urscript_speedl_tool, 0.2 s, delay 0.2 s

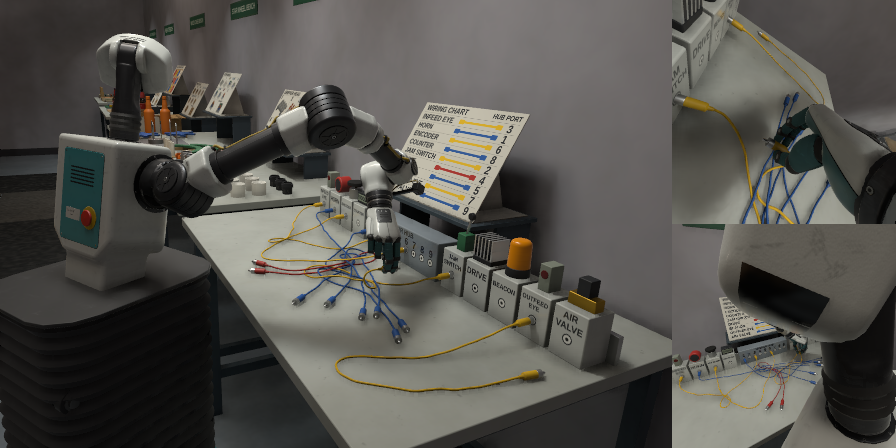R 135 447 1138, -1 100 0, 13 0 -99, 9, tips 15 33 125, 25 57 125, 7 57 125, -10 43 56, -22 42 51. Base. Camera 522, 1 29 96, 100 -3 0

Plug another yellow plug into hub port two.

speedl(in_tool([-0.001, -0.001, -0.001, 0.00, 0.00, 0.00]), a=5)
rq_move(255)
set_thumb([0.000, 0.000, 0.000])
set_index([0.000, 0.000, 0.000])
set_middle([0.000, 0.000, 0.000])
set_ring([0.000, 0.000, 0.000])
set_little([0.000, 0.000, 0.000])
set_base([0.000, 0.000, 0.00])
